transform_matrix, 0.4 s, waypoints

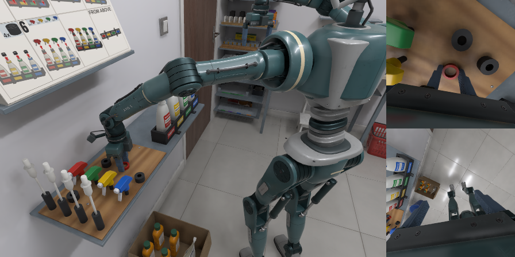R 411 69 355, 0 0 -100, 0 -100 0, 110. L 170 735 14, -2 -1 -100, 90 -43 -1, 37. Base. Camera -511 702 611, 78 -28 -56, -33 -94 1
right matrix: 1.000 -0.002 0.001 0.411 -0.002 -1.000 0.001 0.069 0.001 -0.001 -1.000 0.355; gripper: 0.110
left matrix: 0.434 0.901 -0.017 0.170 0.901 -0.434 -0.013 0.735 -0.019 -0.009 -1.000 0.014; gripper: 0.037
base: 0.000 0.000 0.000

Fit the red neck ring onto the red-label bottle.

left matrix: 0.434 0.901 -0.015 0.197 0.901 -0.434 -0.008 0.635 -0.014 -0.010 -1.000 0.125; gripper: 0.029
